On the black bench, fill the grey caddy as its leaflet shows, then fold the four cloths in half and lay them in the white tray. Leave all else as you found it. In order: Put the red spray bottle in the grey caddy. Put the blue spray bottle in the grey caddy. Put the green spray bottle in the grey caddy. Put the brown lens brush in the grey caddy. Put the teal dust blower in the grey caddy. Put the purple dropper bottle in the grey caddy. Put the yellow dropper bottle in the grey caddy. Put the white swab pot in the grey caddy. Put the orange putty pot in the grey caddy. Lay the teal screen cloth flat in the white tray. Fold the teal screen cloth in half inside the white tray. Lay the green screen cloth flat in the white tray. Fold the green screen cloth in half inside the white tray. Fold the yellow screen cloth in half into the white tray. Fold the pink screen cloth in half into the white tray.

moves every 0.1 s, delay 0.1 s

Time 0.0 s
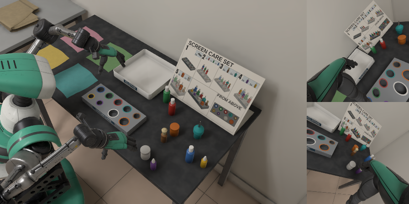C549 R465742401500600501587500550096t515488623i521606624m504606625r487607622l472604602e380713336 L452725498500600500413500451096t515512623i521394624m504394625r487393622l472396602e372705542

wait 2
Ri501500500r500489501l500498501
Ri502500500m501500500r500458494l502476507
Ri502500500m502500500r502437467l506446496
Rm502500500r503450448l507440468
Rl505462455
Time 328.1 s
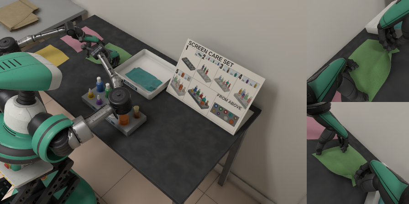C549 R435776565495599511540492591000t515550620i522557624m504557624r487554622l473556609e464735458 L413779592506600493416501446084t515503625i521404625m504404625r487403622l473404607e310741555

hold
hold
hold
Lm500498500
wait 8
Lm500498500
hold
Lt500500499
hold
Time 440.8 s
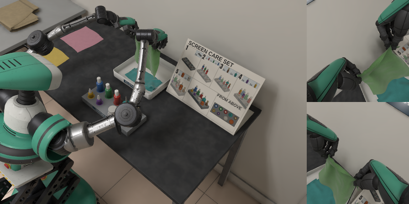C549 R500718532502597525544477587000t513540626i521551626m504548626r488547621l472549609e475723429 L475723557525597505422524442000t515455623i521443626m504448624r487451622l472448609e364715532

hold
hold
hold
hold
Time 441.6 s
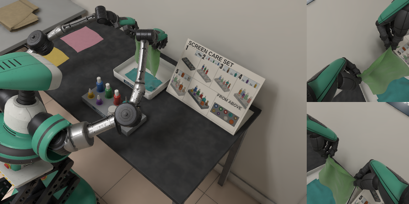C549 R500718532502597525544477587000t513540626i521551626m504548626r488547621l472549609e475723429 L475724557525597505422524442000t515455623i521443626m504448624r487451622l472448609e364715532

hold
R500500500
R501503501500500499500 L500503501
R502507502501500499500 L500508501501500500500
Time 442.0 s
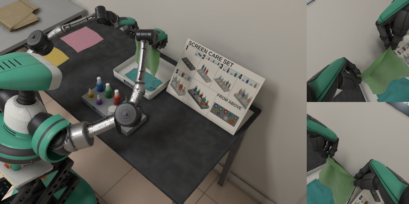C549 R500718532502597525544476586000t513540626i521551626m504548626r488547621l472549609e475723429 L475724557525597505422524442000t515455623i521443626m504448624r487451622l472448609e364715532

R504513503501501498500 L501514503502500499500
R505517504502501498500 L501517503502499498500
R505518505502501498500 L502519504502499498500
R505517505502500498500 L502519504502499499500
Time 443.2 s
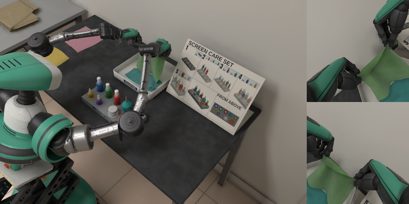C549 R507736539511594533543465583000t513540626i521551626m504548626r488547621l472549609e478733426 L479743562532594515425534444000t515455623i521443626m504448624r487451622l472448609e361723539

R506509508503500498500 L506509508503500497500
R507509507503500497500 L507509508502500497500
R507509507502500497500 L507507508502500497500
R506509507502500498500 L507509508503500498500
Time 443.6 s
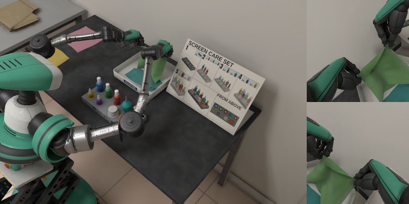C549 R510740542514592536542461582000t513540626i521551626m504548626r488547621l472549609e478735426 L482747566535592518426539445000t515455623i521443626m504448624r487451622l472448609e362726539

R506509507503500498500 L506509508503500498500
R506509506 L506509507
R506509506501500499500 L506510508501500499500
R505509506502500498500 L507510507502500498500
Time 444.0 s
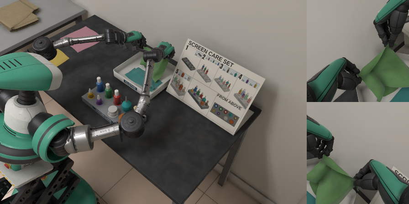C549 R513744546516591539541458581000t513540626i521551626m504548626r488547621l472549609e478737427 L485751569537591521427542447000t515455623i521443626m504448624r487451622l472448609e364729539

R505510506 L506510507e505503497
R506510506502500499500 L506510507502500498500
R506509506502500499500 L506509508
R505510506501500498500 L506510508501499499500
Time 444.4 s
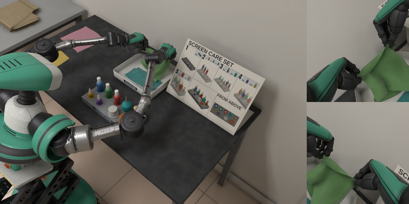C549 R515748548518589541541455580000t513540626i521551626m504548626r488547621l472549609e478739429 L487755572539589523428545448000t515455623i521443626m504448624r487451622l472448609e366731537

R505509507501500498500 L507509507502499499500
R506509506502500498500 L506510507502500498500
R506509506 L506510507502500498500
R505510506502500499500 L506510508
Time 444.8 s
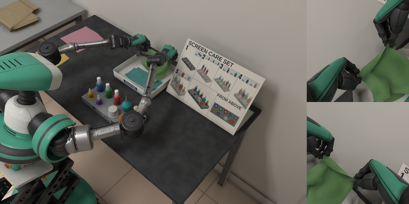C549 R518753551520588543539452579000t513540626i521551626m504548626r488547621l472549609e478741431 L491760576541588525429548448000t515455623i521443626m504448624r487451622l472448609e369734536

R505509506502500499500 L506510507501500499500
R506509505501500498500 L506510507501500498500
R504508504501500499500 L504508506
R502507503 L503507503501500499500
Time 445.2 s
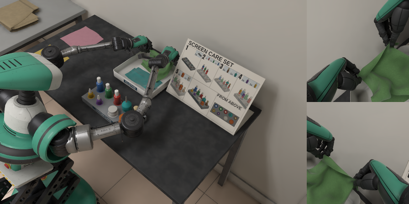C549 R520757554521587545538451578000t513540626i521551626m504548626r488547621l472549609e477743433 L493764579542587526430550449000t515455623i521443626m504448624r487451622l472448609e373738533

R501504501 L501505502
R500502500 L501503501
R500501500
hold
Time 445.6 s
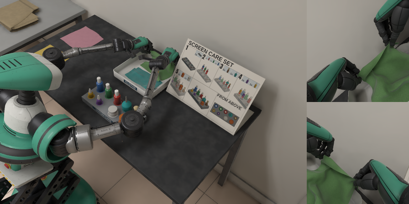C549 R521759555521587545539450578000t513540626i521551626m504548626r488547621l472549609e477744434 L494766580543586527430551450000t515455623i521443626m504448624r487451622l472448609e374740532

hold
hold
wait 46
R499496499 L498496499
R498492498499500500500 L497492498500500501500
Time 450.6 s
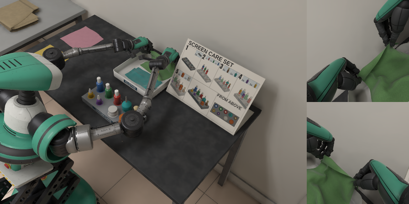C549 R521759555521587545539450578000t513540626i521551626m504548626r488547621l472549609e477744434 L494766580543586527430551450000t515455623i521443626m504448624r487451622l472448609e374740532

R497486496e500490498 L497486497499500501500
R496483496499500501500 L496483495498500501500
R496481495499500502500 L495481495498500501500
R496483496498500502500 L495483496499500502500
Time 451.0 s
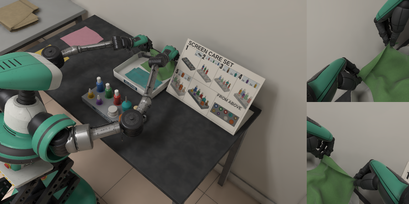C549 R520755554521587544539451578000t513540626i521551626m504548626r488547621l472549609e477741433 L493762579542587526430549449000t515455623i521443626m504448624r487451622l472448609e373737532

R497482496498500501500 L496482495499500502500
R496482496498500501500 L496481495499500502500
R496481495499500501500 L495482494498500501500
R496482495499500501500 L495482494498500501500
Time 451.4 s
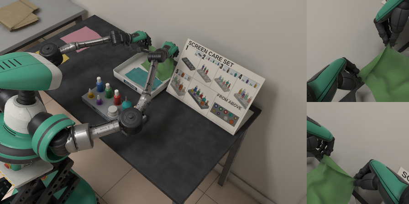C549 R518747552519589542540454579000t513540626i521551626m504548626r488547621l472549609e477738434 L491754577539589525428546448000t515455623i521443626m504448624r487451622l472448609e372733533

R496483495498500502500 L494483494498500502500
R496485495498500502500 L493485492498500502500
R495486495498500502500 L492485491498500502500e492489503
R495485495498500502500 L491486491498500502500e492487503
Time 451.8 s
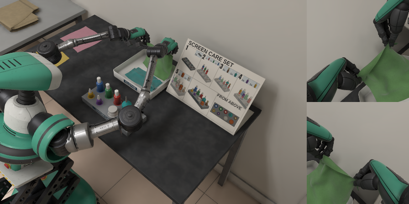C549 R517741550517590540541457580000t513540626i521551626m504548626r488547621l472549609e476735434 L489747574538590522427543446000t515455623i521443626m504448624r487451622l472448609e371729533

R495486494497500502500 L491486490498500502500
R495486494497500502500 L491486490497500502500
R494487494498500502500 L491487489497501502500
R494489494498500502500 L491489490498501502500
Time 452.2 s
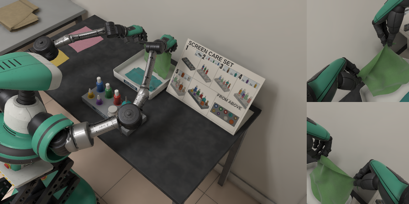C549 R514735548514592536542461582000t513540626i521551626m504548626r488547621l472549609e476732435 L485742570535592519426540445000t515455623i521443626m504448624r487451622l472448609e367725534

R495492494498500502500 L491492490498500502500
R495495494498500501500 L491495490
R495499494498500501500 L490498490498500502500
R495500494 L491500491
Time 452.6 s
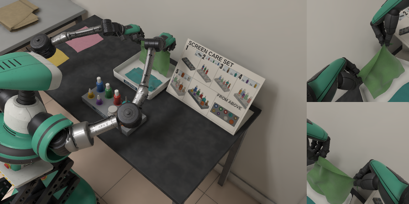C549 R512732546512593534543464583000t513540626i521551626m504548626r488547621l472549609e475730434 L482739566533593516425536444000t515455623i521443626m504448624r487451622l472448609e364722536

R495500495499500501500 L493500492499500501500
R497501496499500501500 L495500494499500501500
L497500496
hold
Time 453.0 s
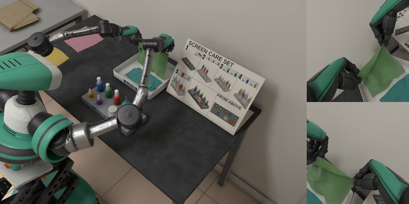C549 R510732543511594532544466583000t513540626i521551626m504548626r488547621l472549609e476730432 L478739562532594515425534444000t515455623i521443626m504448624r487451622l472448609e361722538

hold
hold
hold
hold
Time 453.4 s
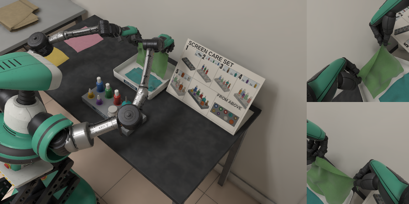C549 R510732543511594532544467584000t513540626i521551626m504548626r488547621l472549609e476730432 L478739562531594514425533443000t515455623i521443626m504448624r487451622l472448609e361722538

hold
hold
hold
hold
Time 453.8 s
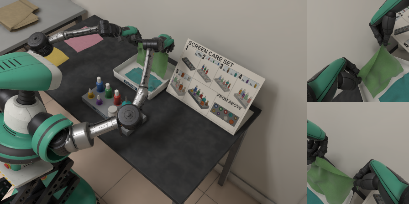C549 R510732543511594532544467584000t513540626i521551626m504548626r488547621l472549609e476730432 L478739562531594514425533443000t515455623i521443626m504448624r487451622l472448609e361722538

hold
hold
hold
hold
